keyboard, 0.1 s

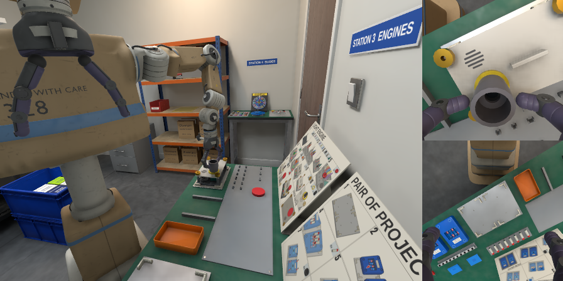R -228 59 319, 0 100 0, 75 0 66, 126, tips 0 -74 146, 0 74 147. L -17 415 804, 2 100 2, 62 -3 79, 52, tips 0 34 132, 0 -34 133. Base. Camera 1287, -2 34 94, 100 7 0

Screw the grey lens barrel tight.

L> s1 q11 l1
